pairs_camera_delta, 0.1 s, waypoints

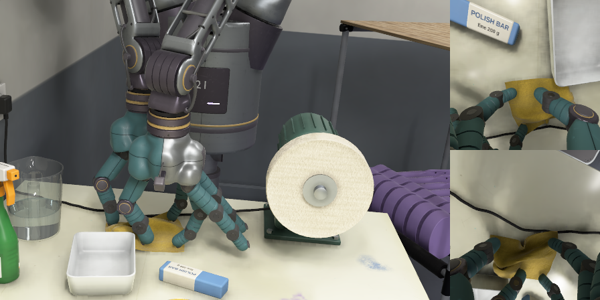R -182 138 1332, -4 97 25, 95 -3 30, 107, tips 0 -70 232, 37 164 207, 0 65 234, -37 164 207. L -128 175 1235, -8 91 40, -100 -9 0, 37, tips 0 35 232, 37 -164 206, 0 -31 234, -37 -160 210. Camera 1406, 8 -94 -33

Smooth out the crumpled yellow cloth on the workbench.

R: position x=+5 y=+3 z=+5 rotation rx=+0.4 ry=+3.3 rz=+1.6 grip=+10 thumb thumb_x=+0 thumb_y=-1 thumb_z=+1 index index_x=+0 index_y=+1 index_z=-1 middle middle_x=+0 middle_y=+5 middle_z=+1 ring ring_x=+0 ring_y=+1 ring_z=-1 | L: position x=+7 y=+4 z=+2 rotation rx=-1.0 ry=-0.5 rz=-0.4 grip=+2 thumb thumb_x=+0 thumb_y=+1 thumb_z=+0 index index_x=+0 index_y=-1 index_z=+0 middle middle_x=+0 middle_y=-1 middle_z=+1 ring ring_x=+0 ring_y=-4 ring_z=-4
